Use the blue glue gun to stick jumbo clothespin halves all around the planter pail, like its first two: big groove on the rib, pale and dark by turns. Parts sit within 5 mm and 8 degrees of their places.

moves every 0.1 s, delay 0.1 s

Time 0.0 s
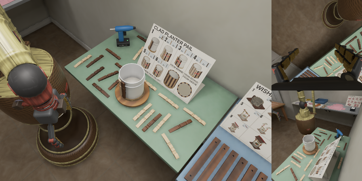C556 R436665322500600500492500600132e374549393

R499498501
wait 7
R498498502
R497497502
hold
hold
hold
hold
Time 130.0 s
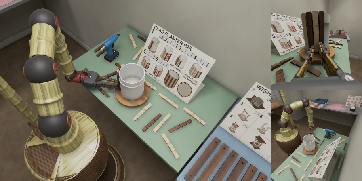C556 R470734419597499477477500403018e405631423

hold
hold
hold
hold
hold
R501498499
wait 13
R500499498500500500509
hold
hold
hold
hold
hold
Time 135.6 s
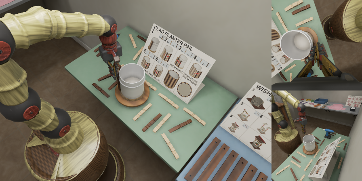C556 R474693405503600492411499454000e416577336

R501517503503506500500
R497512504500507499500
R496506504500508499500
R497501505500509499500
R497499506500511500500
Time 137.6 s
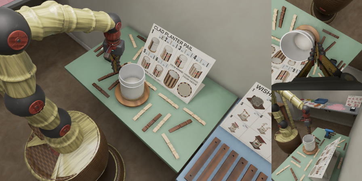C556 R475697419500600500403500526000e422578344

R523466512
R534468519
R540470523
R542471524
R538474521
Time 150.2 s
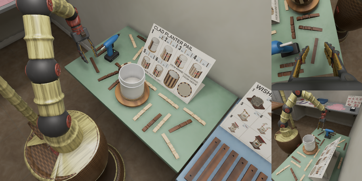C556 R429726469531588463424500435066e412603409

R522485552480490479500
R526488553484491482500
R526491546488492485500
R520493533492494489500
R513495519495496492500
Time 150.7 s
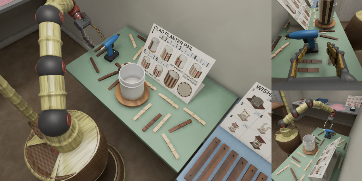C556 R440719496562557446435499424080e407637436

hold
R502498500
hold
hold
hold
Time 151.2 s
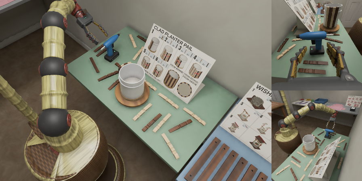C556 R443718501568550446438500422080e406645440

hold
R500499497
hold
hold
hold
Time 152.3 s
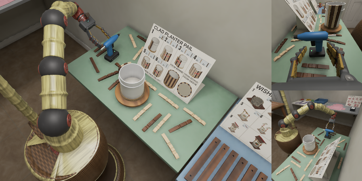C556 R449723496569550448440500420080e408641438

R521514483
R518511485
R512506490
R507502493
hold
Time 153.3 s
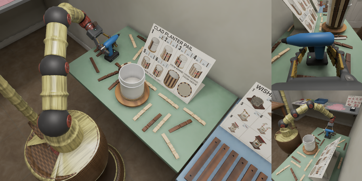C556 R459731488570550449441500420080e414637436

hold
hold
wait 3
R500498499500500500491
hold
hold
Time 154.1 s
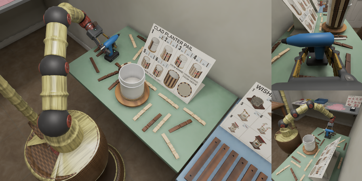C556 R459730488570550449441500420062e414637436

hold
hold
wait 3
R500495498
R500490497
R499483490500502500500
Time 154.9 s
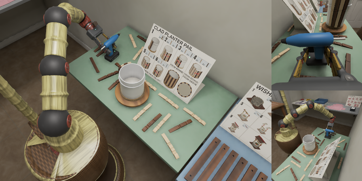C556 R459730488570550448441500420053e414637436

R496479481499504501500
R493481468499508501500
R490486457498511501500
R489489450498513502500
R488489448498514503500
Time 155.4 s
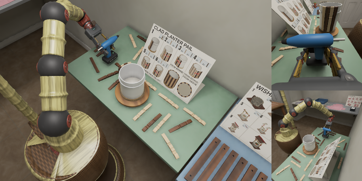C556 R457723476564550441433498426053e415627430

R488489447498514503500
R488490447497514502500
R487490447497514502500
R487490448498515503500
R487490448498515503500
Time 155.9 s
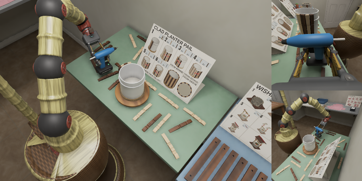C556 R451719452548550428419493442053e418615421

R488489447498514503500
R488489447498514503500
R488490448498514503500
R488491450499514503500
R489491453499513503500
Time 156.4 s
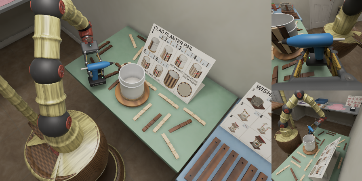C556 R444715422524550416407487466053e422603408

R491492464499510503500
R494494477499507502500
R497496489
R499498496
hold
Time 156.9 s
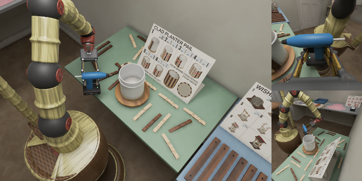C556 R440712406509549413403483480053e425597400

hold
hold
R504498498
R508499499
R512500499
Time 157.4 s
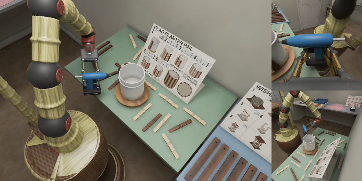C556 R441712406509549413403483481053e425597400

R514500499
R514499499
R510499499
R505499499
hold
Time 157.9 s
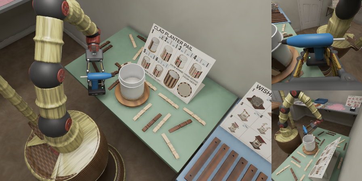C556 R447713407508549413403483481053e429598400

hold
R500497498500500500495
hold
R500498499
hold
hold
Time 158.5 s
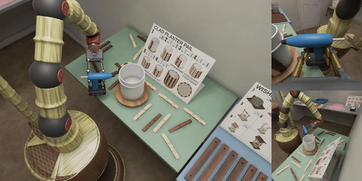C556 R448713406509549413403483481049e429598401

hold
R500498498
R500501498
R500505499
R500507499
R500508499
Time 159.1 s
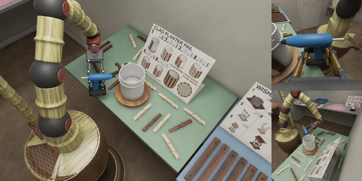C556 R447715407509549413403483481049e429599401

R500509499
R500509498
R500507498
R500506499501500500504
hold
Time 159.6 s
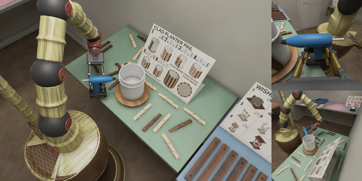C556 R448720406509549413403483481049e430602405

hold
hold
hold
hold
R496496498
R492493498
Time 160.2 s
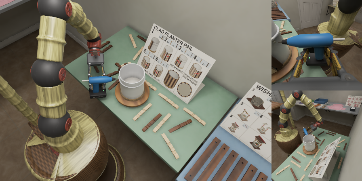C556 R447721407509549414403483481054e430602405

R489489504500498500500
R490489513500496499500
R497494531500491498500
R505499547501488497500
R511503559501486497500
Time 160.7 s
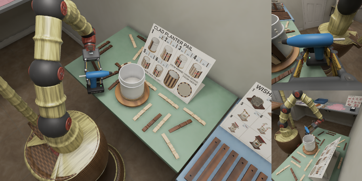C556 R444718415517549415405485472054e425602406

R514505562501485497500
R515506563502484496500
R514505563503483496500
R514505563503483496500
R514505563503483497500
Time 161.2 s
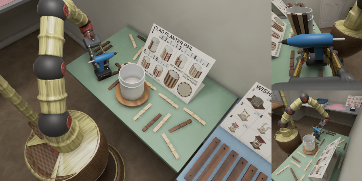C556 R450721446540549423414491449054e420616421

R515505564503483497500
R515505563503483497500
R513506557503484497500
R511508548503487498500
R508511531503491498500
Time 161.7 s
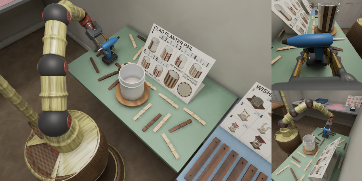C556 R457725479562550439431497427054e415631433

R505512516502494499500
R502510505
R501506501501499500526
hold
hold
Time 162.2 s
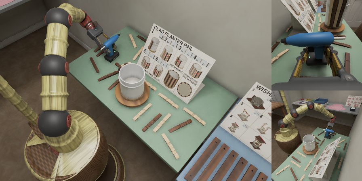C556 R459731488568550446438500422054e414639436

hold
R500498498
hold
hold
hold
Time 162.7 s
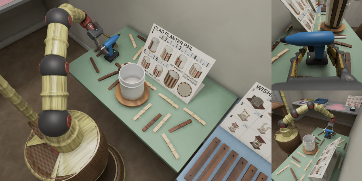C556 R459731488568550446438500422080e414639437

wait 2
R496496501
R492493505
R484488511
R478483516
R471480518
R467479516502501502460
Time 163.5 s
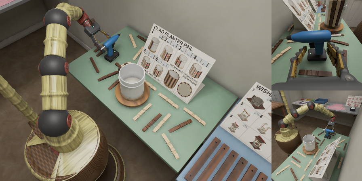C556 R453727493568550446438500422080e411641438

R466484500505503506460
R468490481508505510460
R470497462512507513500
R472503452515509516460
R475507448518511519466
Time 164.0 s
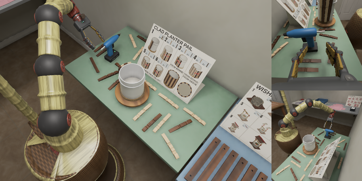C556 R436722490558563449433501425070e406630431

R477509449520512521500
R482509452523514522500
R487509456526515522500
R492509461528515522500
R503509474526513518500
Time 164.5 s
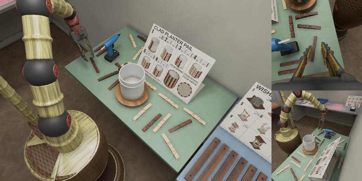C556 R426727466522593472419501441036e414598402

R515508490521510514500
R522512506512506508500
R523517514505503503500
R516518511501501501500
R507514504
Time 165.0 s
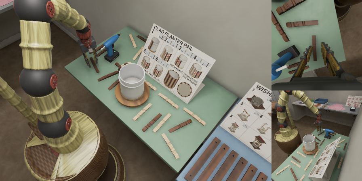C556 R432734463500600500411500454036e423591389

R501506498
hold
hold
hold
hold
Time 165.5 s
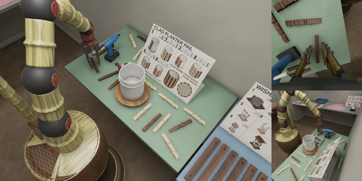C556 R434738464500600500411500454036e424593391

hold
R500502499500500500496
R500507499
R500511499
R500511499
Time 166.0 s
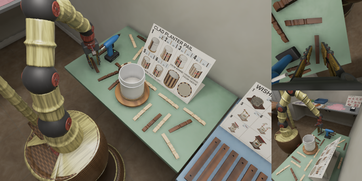C556 R434739464500600500411500454036e424594393

R500509499
R500506498
R500502498
hold
hold
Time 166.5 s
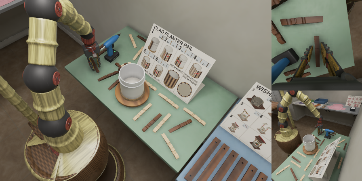C556 R434745464500600500411500454032e425596396

R500498499500500500483
hold
hold
hold
hold
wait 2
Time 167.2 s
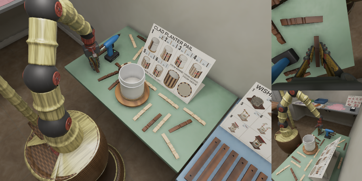C556 R434745464500600500411500454019e425596396

hold
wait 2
R500493498
R501486497499499499500
R505478491495495497500
R508476483489491494500
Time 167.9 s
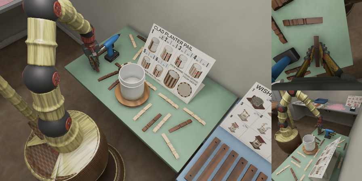C556 R435741463501600498412500453018e425595394

R513477475483486489500
R517480468479481484500
R519482465477479480500
R520483464477479478500
R521482464479478476500
